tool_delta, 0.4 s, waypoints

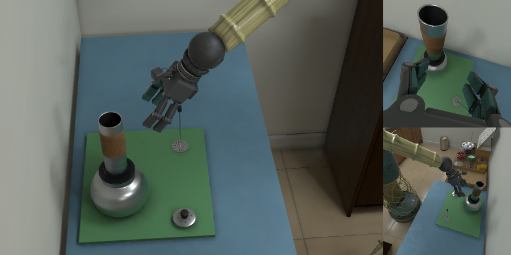R -95 1033 1068, -57 82 -4, -8 0 100, 84. Camera 1317, 0 71 70, 100 0 0

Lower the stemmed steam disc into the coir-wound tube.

R439576497497506504462
